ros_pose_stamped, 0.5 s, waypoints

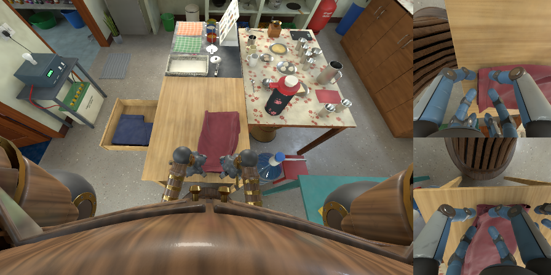R 320 -114 193, 8 18 -98, 70 69 18, 48, tips 0 -34 179, 34 0 179, 0 34 179, -34 0 179. L 324 63 193, 9 -17 -98, 71 71 -6, 48, tips 0 34 179, 33 0 179, 0 -34 179, -34 0 179. Base. Camera 93 2 1077, 44 2 -90, 4 -100 0
right_pose: {position: {x: 0.3199, y: -0.1139, z: 0.1929}, orientation: {x: 0.378, y: 0.920, z: 0.098, w: 0.005}}
right_gripper: {position: 0.0479}
right_thumb: {thumb_x: 0.0000, thumb_y: -0.0336, thumb_z: 0.1787}
right_index: {index_x: 0.0337, index_y: -0.0002, index_z: 0.1789}
right_middle: {middle_x: 0.0003, middle_y: 0.0339, middle_z: 0.1787}
right_ring: {ring_x: -0.0339, ring_y: -0.0001, ring_z: 0.1792}
left_pose: {position: {x: 0.3237, y: 0.0625, z: 0.1931}, orientation: {x: 0.379, y: 0.921, z: -0.063, w: 0.073}}
left_gripper: {position: 0.0479}
left_thumb: {thumb_x: 0.0000, thumb_y: 0.0338, thumb_z: 0.1789}
left_index: {index_x: 0.0335, index_y: -0.0001, index_z: 0.1788}
left_middle: {middle_x: 0.0002, middle_y: -0.0337, middle_z: 0.1790}
left_ring: {ring_x: -0.0337, ring_y: 0.0000, ring_z: 0.1791}
base: {forward: 0.0000, left: 0.0000, turn_left: 0.000}

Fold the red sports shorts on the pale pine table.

right_pose: {position: {x: 0.3212, y: -0.1084, z: 0.1397}, orientation: {x: 0.378, y: 0.920, z: 0.097, w: 0.005}}
right_gripper: {position: 0.0555}
right_thumb: {thumb_x: 0.0000, thumb_y: -0.0370, thumb_z: 0.1787}
right_index: {index_x: 0.0361, index_y: -0.0002, index_z: 0.1790}
right_middle: {middle_x: 0.0003, middle_y: 0.0362, middle_z: 0.1788}
right_ring: {ring_x: -0.0358, ring_y: -0.0001, ring_z: 0.1792}
left_pose: {position: {x: 0.3267, y: 0.0563, z: 0.1404}, orientation: {x: 0.379, y: 0.921, z: -0.063, w: 0.073}}
left_gripper: {position: 0.0556}
left_thumb: {thumb_x: 0.0000, thumb_y: 0.0362, thumb_z: 0.1789}
left_index: {index_x: 0.0363, index_y: -0.0001, index_z: 0.1788}
left_middle: {middle_x: 0.0002, middle_y: -0.0361, middle_z: 0.1790}
left_ring: {ring_x: -0.0361, ring_y: 0.0000, ring_z: 0.1791}
